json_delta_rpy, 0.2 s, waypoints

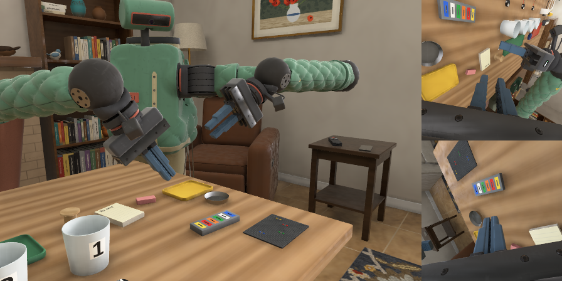R 835 208 111, -26 50 -82, 52 -65 -56, 1. L 721 298 178, 44 -69 -57, 33 -47 82, 15. Camera 1423 307 297, -98 -2 -20, -2 100 0

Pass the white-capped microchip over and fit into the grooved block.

{"right": {"position": {"x": 2.8, "y": 30.5, "z": -11.9}, "rotation": {"roll": -6.1, "pitch": -7.5, "yaw": 0.4}, "grip": 0.02}, "left": {"position": {"x": -21.7, "y": 34.8, "z": 4.2}, "rotation": {"roll": 0.0, "pitch": 0.0, "yaw": -0.1}}}
